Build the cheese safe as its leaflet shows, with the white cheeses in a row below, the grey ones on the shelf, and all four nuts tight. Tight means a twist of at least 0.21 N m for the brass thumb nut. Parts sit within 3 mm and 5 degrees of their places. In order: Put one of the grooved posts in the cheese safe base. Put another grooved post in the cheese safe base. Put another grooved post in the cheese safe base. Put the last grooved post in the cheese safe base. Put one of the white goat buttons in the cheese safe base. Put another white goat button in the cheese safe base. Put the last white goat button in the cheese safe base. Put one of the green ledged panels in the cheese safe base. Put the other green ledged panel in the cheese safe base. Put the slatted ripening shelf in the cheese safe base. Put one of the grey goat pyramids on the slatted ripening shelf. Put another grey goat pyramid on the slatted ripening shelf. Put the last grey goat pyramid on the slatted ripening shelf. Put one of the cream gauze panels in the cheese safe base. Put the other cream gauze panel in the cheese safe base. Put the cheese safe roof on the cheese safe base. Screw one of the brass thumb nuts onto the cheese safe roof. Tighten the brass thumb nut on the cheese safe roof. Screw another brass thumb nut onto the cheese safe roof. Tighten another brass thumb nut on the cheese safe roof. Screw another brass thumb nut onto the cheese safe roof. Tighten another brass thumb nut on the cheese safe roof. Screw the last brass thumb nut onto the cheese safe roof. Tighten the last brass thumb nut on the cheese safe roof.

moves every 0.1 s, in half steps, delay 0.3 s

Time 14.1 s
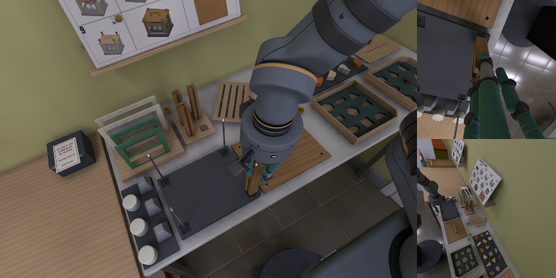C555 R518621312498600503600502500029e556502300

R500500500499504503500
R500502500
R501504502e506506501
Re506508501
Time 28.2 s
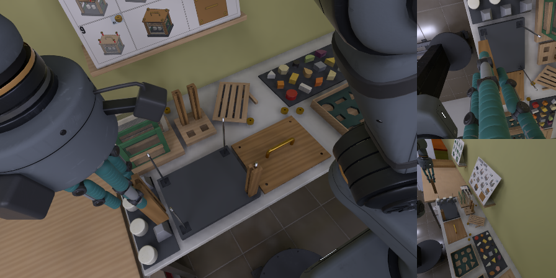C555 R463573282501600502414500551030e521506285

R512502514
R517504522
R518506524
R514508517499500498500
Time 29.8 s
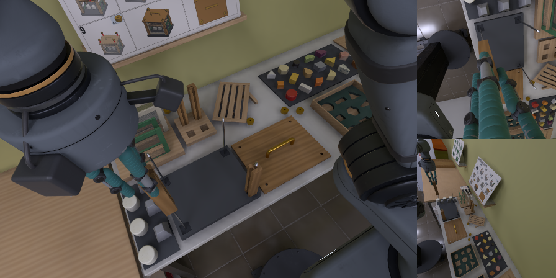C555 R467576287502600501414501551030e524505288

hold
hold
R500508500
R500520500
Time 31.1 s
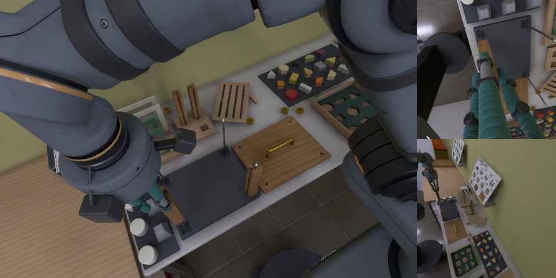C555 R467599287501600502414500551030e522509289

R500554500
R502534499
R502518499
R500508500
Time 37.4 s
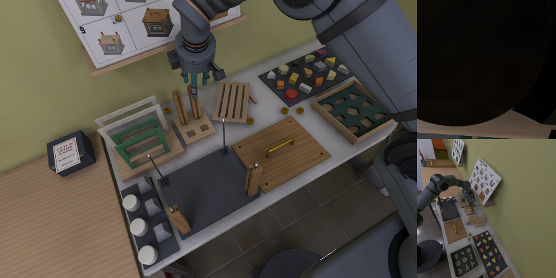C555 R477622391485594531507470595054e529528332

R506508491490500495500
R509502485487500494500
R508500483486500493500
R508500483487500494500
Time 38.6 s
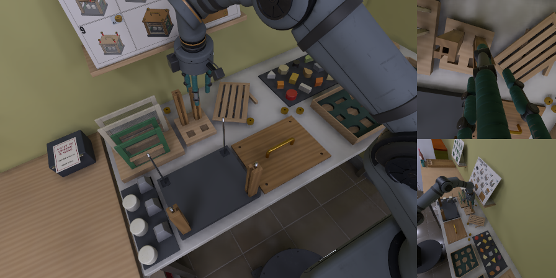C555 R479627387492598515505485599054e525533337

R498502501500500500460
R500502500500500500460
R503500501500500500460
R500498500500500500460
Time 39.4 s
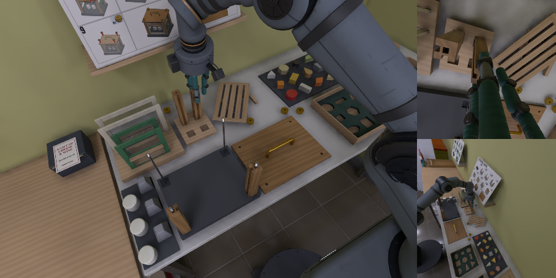C555 R479627387492598516505485599030e525533337

R502488499
R504476495
R505462490
R512448478498500497500
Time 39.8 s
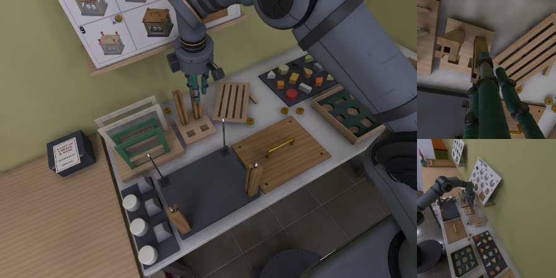C555 R479626386492598516506485599029e525533336

R519434466495500496500
R525422455492500495500
R533414448490498495500
R535412444490498495500
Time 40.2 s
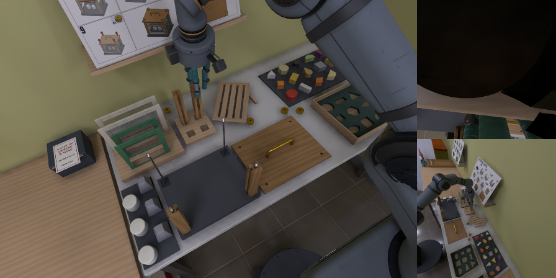C555 R481617383493599515505485599029e527528334

R534412442490500495500
R531412442491500494500
R532412443490498492500
R531414444490498492500
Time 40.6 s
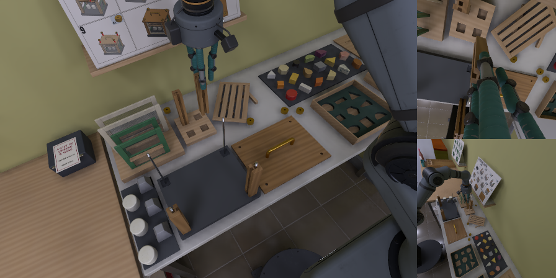C555 R488599372495599509504491600029e533517327

R529422450490500495500
R523442461492500495500
R514462474
R506482487
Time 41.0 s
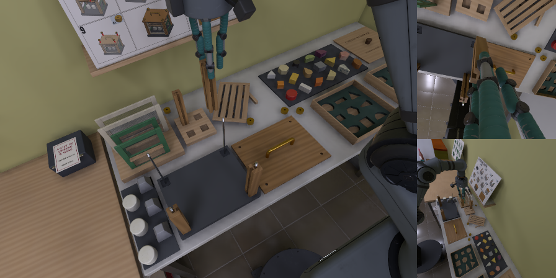C555 R494580360498600503503497600029e539509319

hold
R500500500497500499500
hold
hold
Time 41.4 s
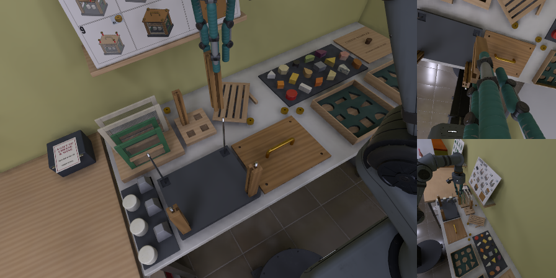C555 R497573355500600501503499600029e541506316

R506500491501498502500e515498497
R512502482
R522504476501496504500
R523508473499496506500
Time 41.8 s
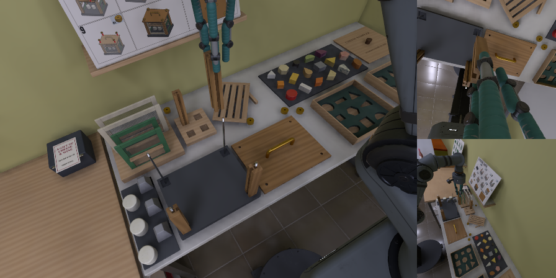C555 R497573355500600500503500600029e540507316

R516510480
R506510491498498501500
R501506497
R500502500
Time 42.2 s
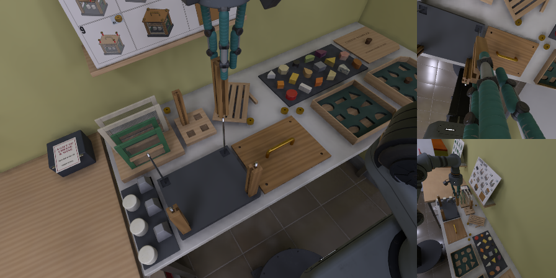C555 R501574350497600500500500600029e548504313

hold
hold
hold
R498502501
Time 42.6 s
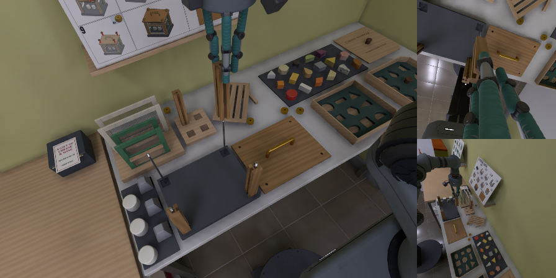C555 R502575350497600500500500600029e549504312

R498504501
R500508500
R500510500
R498510501
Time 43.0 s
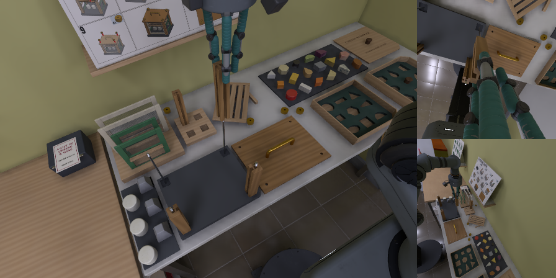C555 R502576350497600500500500600029e549504312

R498508501
R500506500
hold
hold
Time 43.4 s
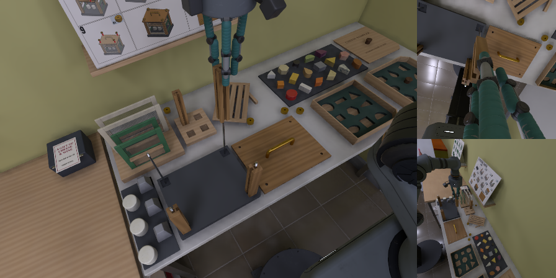C555 R501578350497600500500500600029e549504312

hold
R500508500
R500520500
R502538499
R502554499
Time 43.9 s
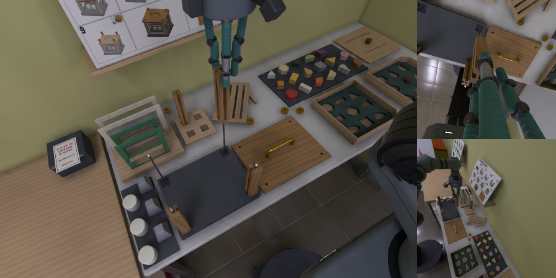C555 R502578350497600500500500600029e549504312

R502568499
R500578500
R500582500
R502582499
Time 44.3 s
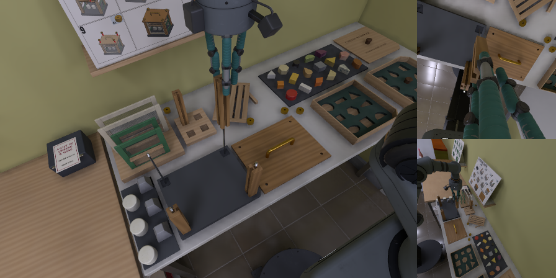C555 R502586350497600500500500600029e549504313

R502580499
R502578499
R502566499
R502554499
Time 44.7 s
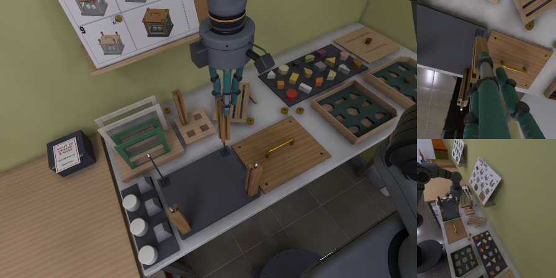C555 R502604350497600500500500600029e547507316

R502536499
R502520499
R502508499
hold
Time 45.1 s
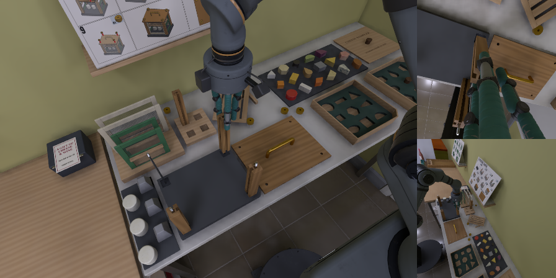C555 R501618350497600500500500600029e542511320

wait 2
R502502499
R500506500
R500508500
R500506500
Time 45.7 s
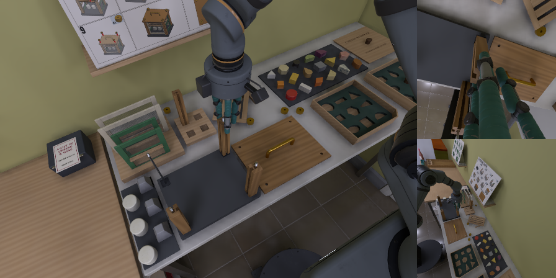C555 R501621350497600500500500600029e541512321

R500506500
R500506500
R500506500
R500506500
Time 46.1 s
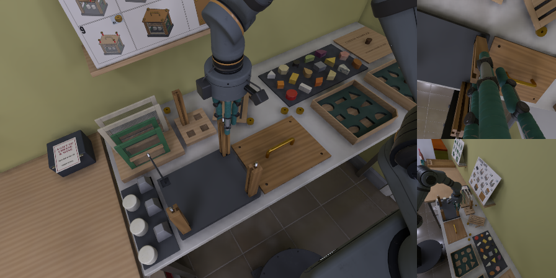C555 R501623350497600500500500600029e541513321

hold
hold
R500500500
hold
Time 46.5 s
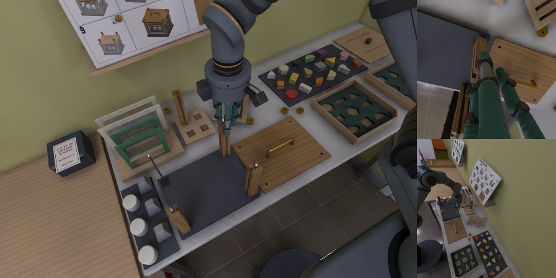C555 R501624350497600500500500600029e540514322

R500500500500500500515
R500500500500500500513
hold
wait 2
R500494500
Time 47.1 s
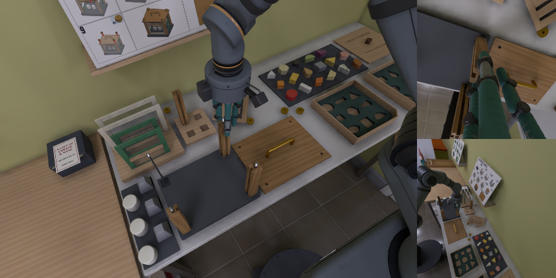C555 R501624350497600500500500600034e540514322

R502484499
R502464499500502500500
R500448500500504500500
R495438503498516501500
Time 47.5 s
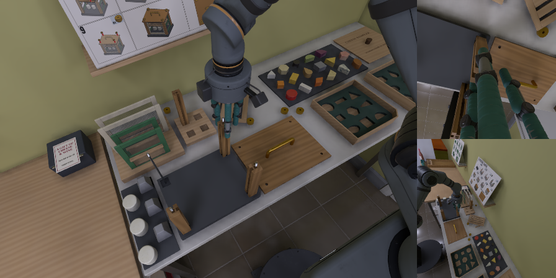C555 R501624350497600500500500600043e540514322

R489438505494532502500
R472454516492554505500
R456478524491572508500
R445496533490582511500
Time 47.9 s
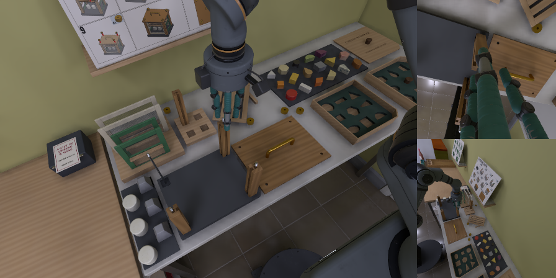C555 R501614350496600500505501600043e544510319

R441504538492584513500
R443510544494586516500
R445516548498586518500e489516517
R449518550502586518500e489514509
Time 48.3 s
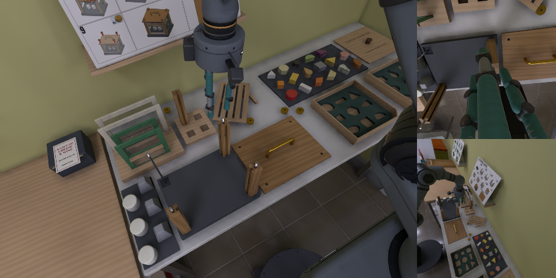C555 R493607355489599496552509585043e542511321

R450518552504586517500
R449518550506586517500
R450520552510586515500
R453518549512582514500
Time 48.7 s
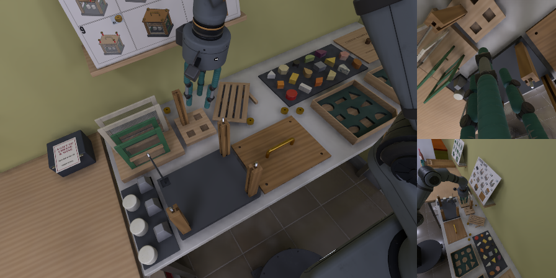C555 R482610365477597504591519538043e538514325

R457514547512574511500
R466512536513558508500
R478506524510538505500
R490502511507518503500
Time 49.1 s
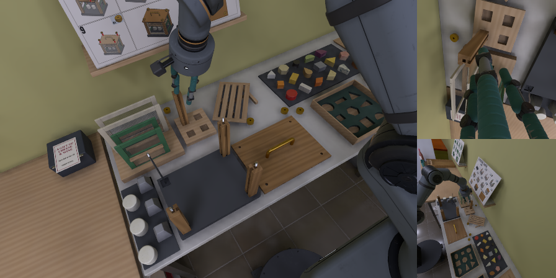C555 R471614376476594524593529479043e529517324

R498500504
hold
R497500499502500499500
hold
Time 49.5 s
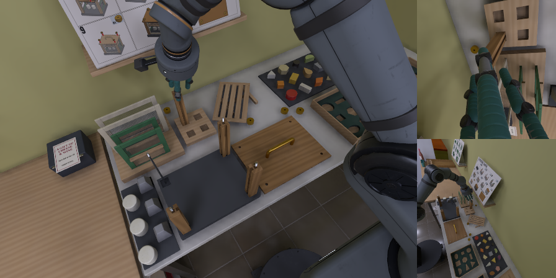C555 R466616381481592535581535453043e521519323

R500500500
hold
hold
hold
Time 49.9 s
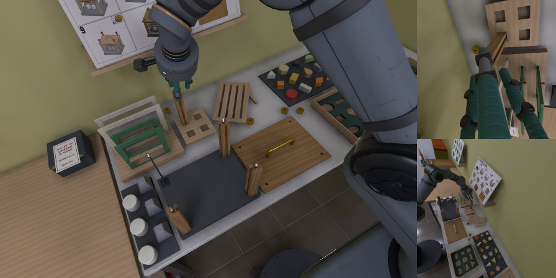C555 R466616381481591536581535453043e520519323

R502502499
hold
hold
hold
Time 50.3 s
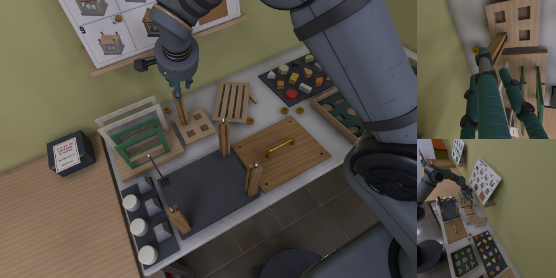C555 R466616381481591536581535453043e520519323

R499506506498502501514
R498516508
R498528516500502500500
R495536518500502500500
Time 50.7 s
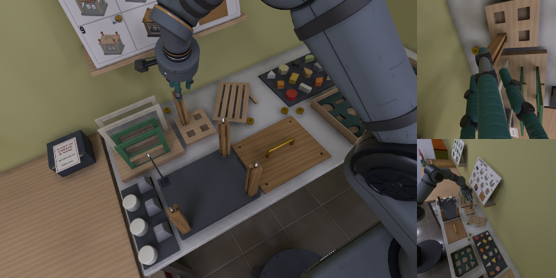C555 R467616381481591536581535453043e520519323

R494538516
R495534510497500499500
R499522503495500496500
R503512493492500495500
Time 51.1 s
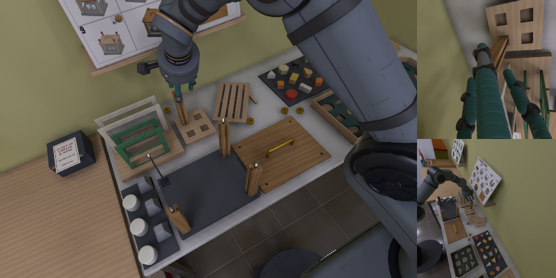C555 R466621384482591536580535451057e518523326

R507506486487500494500
R510502482484500494500
R510500482486500493500
R510500482486500493500
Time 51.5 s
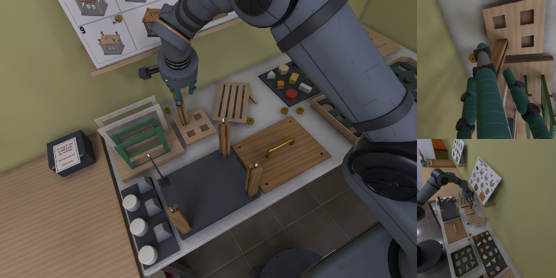C555 R466627385484593532581531450057e516527328

R506500484488500493500
R503500491492500495500
R502500496
hold
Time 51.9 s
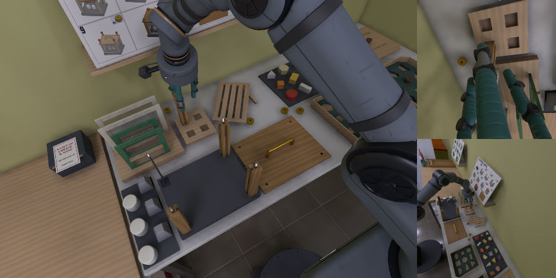C555 R468627381489597522582521447057e515528330

hold
R500502500500500500460
R500502500500500500460
R500502500500500500460
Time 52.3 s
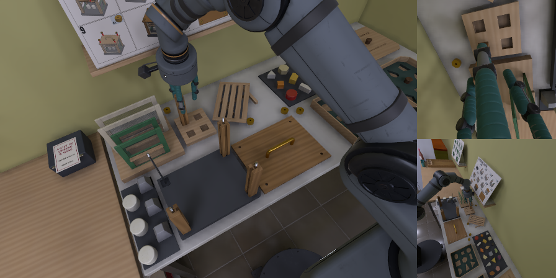C555 R468627380491598518582518446057e514529330

R500500500500500500460
R500498500500500500460
R500498500500500500464
hold
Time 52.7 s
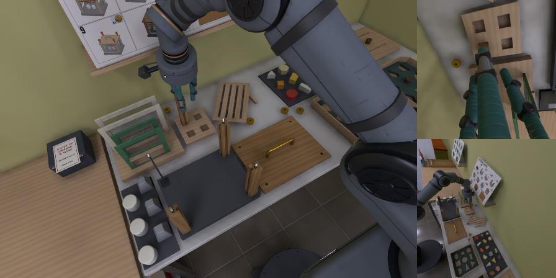C555 R468627380491598518582518446041e514529330

hold
hold
hold
R500494500
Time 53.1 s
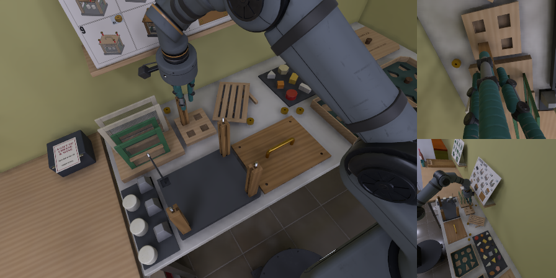C555 R468627380491598518582518446030e514529330

R502488499
R501478494500498500500
R501468490500494500500
R498452482497482499500
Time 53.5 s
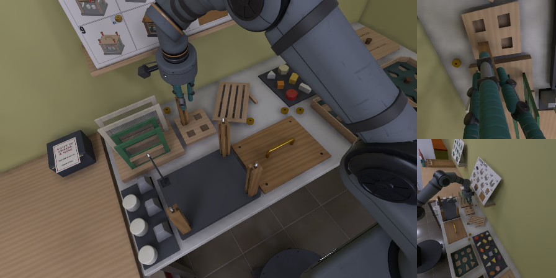C555 R468626380491598518582518446030e515529330

R493438474496470498500
R489424464495456496500
R483416456494444494500
R481410453493438493500
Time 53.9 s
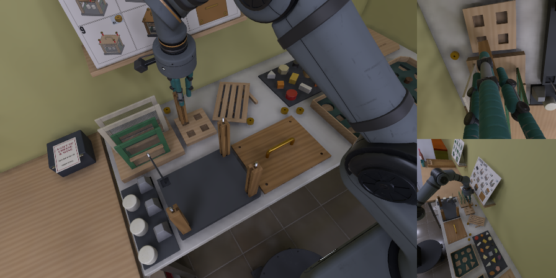C555 R468618377489598517587517454030e517525328

R481410453493438493500
R482410454495438492500
R484414453496438493500
R479422447497438492500
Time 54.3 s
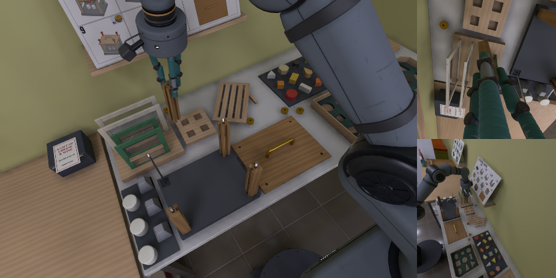C555 R465599368488599508599512493030e518520324

R476434437499438491500
R471452423498436489500
R468468414501438490500
R467478412501440490500
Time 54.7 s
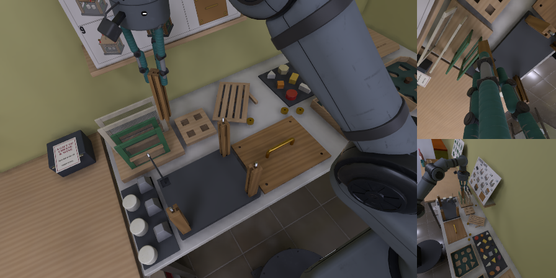C555 R461581357491600501592508538030e514520320

R470482417502444492500
R477488436501458494500
R487492458499472496500
R494496480
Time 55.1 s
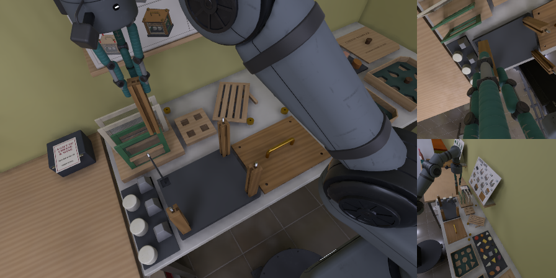C555 R454574339497600500566502575030e504521312

hold
R500502500500500500500
hold
hold
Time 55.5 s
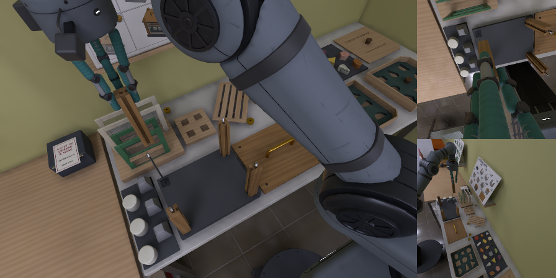C555 R451573331500600500553500585030e499521306

hold
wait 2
R498500501
hold
hold
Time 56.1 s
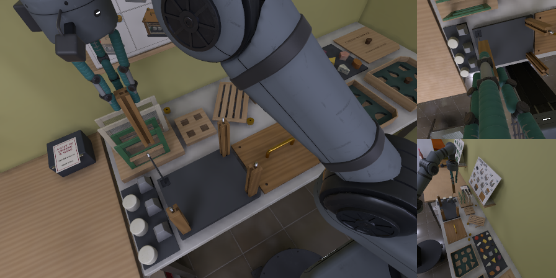C555 R451573331500600500553500585030e499521306

hold
R501500490
R499502479
R499504472
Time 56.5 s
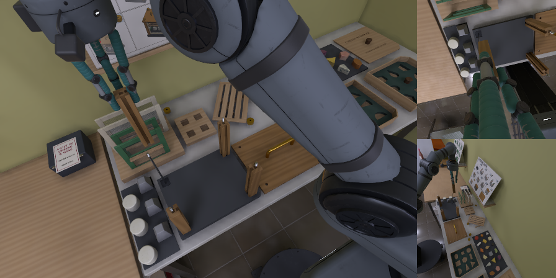C555 R451573331500600500553500585030e499521306

R498506471
R497508478
R499508491
R500506500
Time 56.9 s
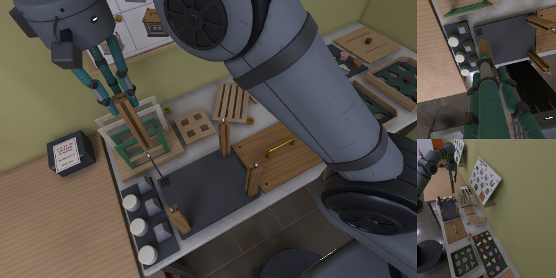C555 R451573328500600500553500585029e501519304

hold
hold
hold
R499502498
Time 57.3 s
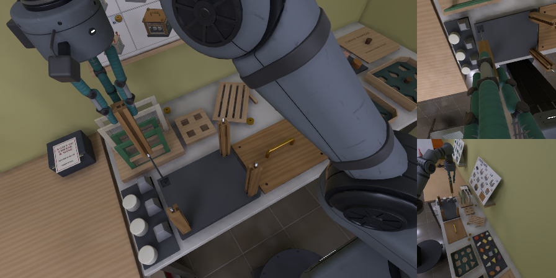C555 R450575325500600500553500585029e502518302

R500506500
R498508501
R499510503
R501510502
R500508500
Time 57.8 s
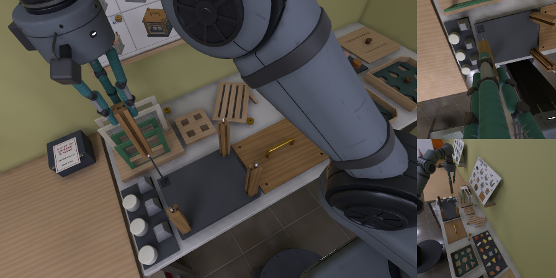C555 R450576325500600500553500585029e502518302

hold
hold
hold
hold
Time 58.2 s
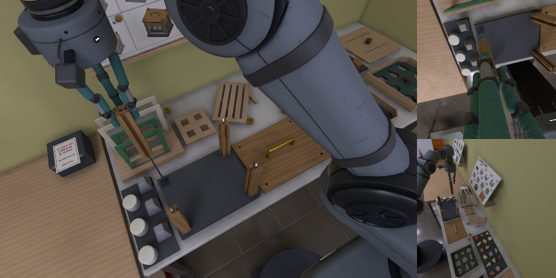C555 R450578325500600500553500585029e503518303

R500510500
R500520500
R501538502
R501554502499500498500
R500570500e506514513
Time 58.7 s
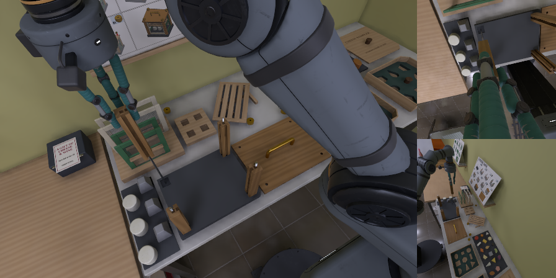C555 R450580325500600500553500585029e503518303

R500578500e506518513
R501582502
R500584500
R500582500
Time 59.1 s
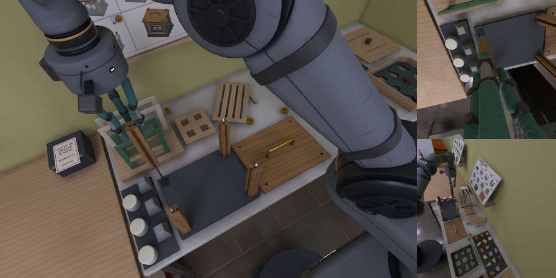C555 R450592325501600500553500585030e504519305

R500578500
R500566500
R502554499
R502536499
